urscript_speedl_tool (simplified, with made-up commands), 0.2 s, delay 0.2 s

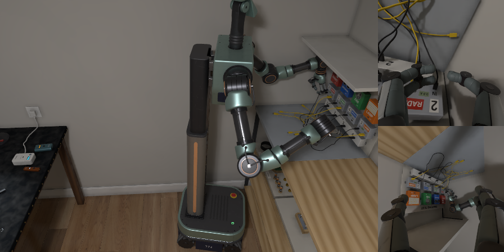R 607 810 1059, 40 58 71, -87 0 49, 126, tips 0 -75 146, 12 74 147, -12 74 147. L 835 963 1647, 19 97 13, -33 -6 94, 19, tips 0 20 129, 12 -17 131, -12 -17 130. Base. Camera 1096, 0 60 80, 100 0 0

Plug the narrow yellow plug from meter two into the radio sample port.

right: speedl(in_tool([0.000, 0.000, 0.000, 0.00, 0.00, 0.00]), a=5)
right: rq_move(0)
right: set_thumb([0.000, 0.000, 0.000])
right: set_index([0.000, 0.000, 0.000])
right: set_middle([0.000, 0.000, 0.000])
left: speedl(in_tool([0.061, 0.043, 0.038, -0.24, 0.16, -1.49]), a=5)
left: rq_move(219)
left: set_thumb([0.000, 0.000, 0.000])
left: set_index([0.000, 0.000, 0.000])
left: set_middle([0.000, 0.000, 0.000])
set_base([0.000, 0.000, 0.00])
